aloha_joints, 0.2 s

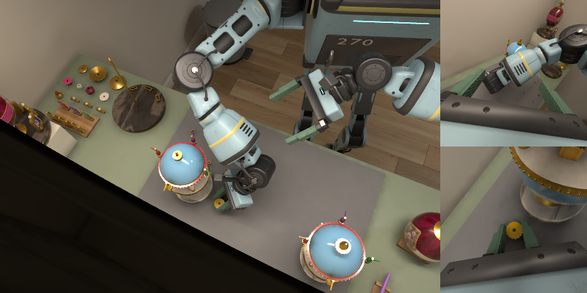R joints 105 44 -119 95 49 -81 130, 536 -395 30, 28 -57 -77, -90 -43 -1, 30. L joints 110 2 -81 106 -127 52 -131, 397 -232 345, 33 -80 -49, -93 -38 -1, 110. Torso joints 466. Base. Camera 791 -258 1051, -39 -14 -91, -14 99 -9
[1.927, 0.042, -1.410, 1.858, -2.221, 0.908, -2.293, 1.00, 1.826, 0.777, -2.071, 1.651, 0.850, -1.413, 2.265, 0.28, 0.466, 0.000, 0.000, 0.000]

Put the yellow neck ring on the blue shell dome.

[1.927, 0.042, -1.410, 1.858, -2.221, 0.908, -2.292, 1.00, 1.867, 0.781, -2.080, 1.667, 0.878, -1.425, 2.251, 0.22, 0.466, 0.000, 0.000, 0.000]
